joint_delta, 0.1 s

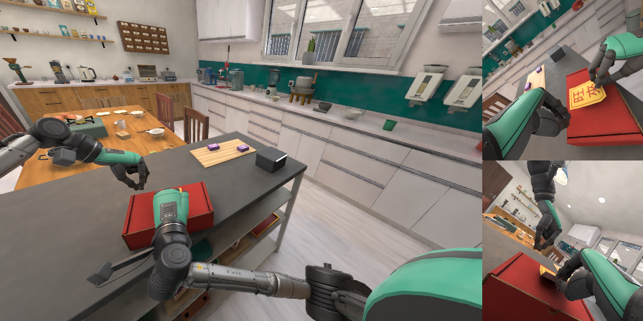R joints 32 18 -59 121 -42 -81 64, 509 -4 106, 70 -5 -71, 71 -7 70, 0, tips 15 39 123, 22 49 125, 6 50 124, -10 43 56, -22 42 51. L joints 80 27 -57 66 95 -76 -41, 605 70 123, -5 -9 -99, -29 96 -7, 0, tips 15 -42 124, 23 -50 125, 6 -50 125, -10 -41 61, -21 -40 55. Torso joints 238. Base. Head -25 25. Camera 143 -39 462, 76 -38 -53, -42 -91 6

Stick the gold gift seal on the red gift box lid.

R500500500501501499499500t502518493i498490495m500493496r500499500l501500500 Lt500496498i500502499m500501499r500500500l500500500 B500500500
